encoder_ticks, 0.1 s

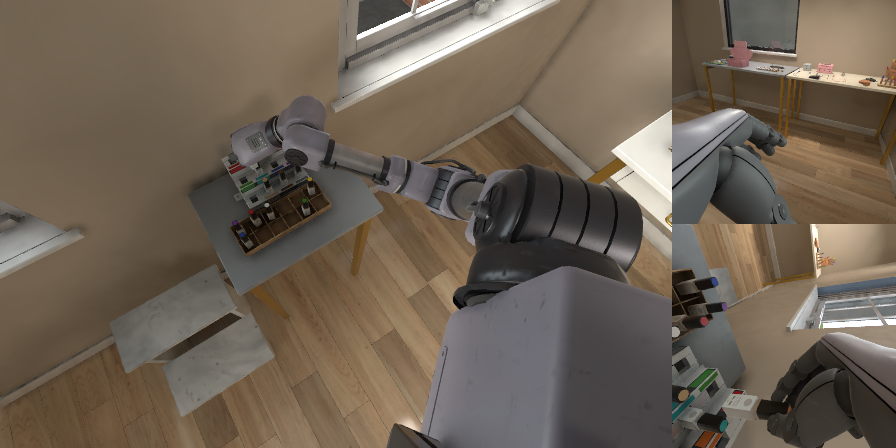R joints 1 35 109 41 -52 -62, 547 -418 1007, 57 -37 -73, 55 84 0, 9, tips 14 34 124, 21 58 126, 5 58 125, -12 42 57, -28 39 52. L joints 4 5 105 -40 -75 103, 514 413 1033, 63 9 -77, 4 -100 -9, 96, tips 15 12 123, 26 -105 124, 5 -106 125, -16 -106 122, -40 -102 103. Torso joints 645. Base. Camera 181 -55 1654, 14 -37 -92, -94 -35 0
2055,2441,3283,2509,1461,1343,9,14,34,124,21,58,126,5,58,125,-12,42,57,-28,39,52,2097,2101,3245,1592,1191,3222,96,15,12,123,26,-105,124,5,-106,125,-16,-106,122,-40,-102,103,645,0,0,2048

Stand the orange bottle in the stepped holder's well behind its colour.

2146,2447,3166,2562,1454,1285,0,17,56,116,20,45,120,5,49,120,-12,42,57,-27,40,51,2097,2102,3245,1592,1191,3222,96,15,12,123,26,-105,124,5,-106,125,-16,-106,122,-40,-102,103,645,0,0,2048
